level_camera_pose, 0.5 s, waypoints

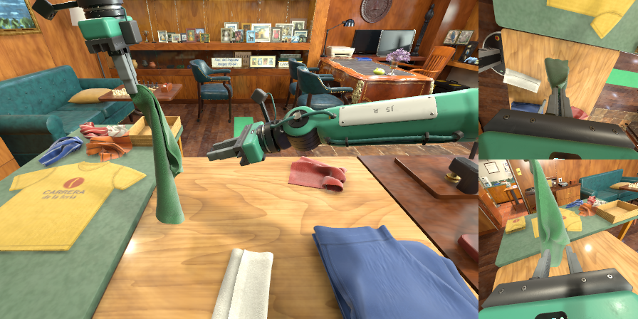R -56 265 459, -89 39 25, 25 -3 97, 31. L -222 115 467, 10 99 4, -1 -4 100, 3. Base. Head 0 32. Camera 1325, 0 53 85, 100 0 0
R486566365411539525525497597031 L444529367510599504499496600003 B500500500 E500500

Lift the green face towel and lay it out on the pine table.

R479568358421532553552488585028 L444529367510599504499496600000
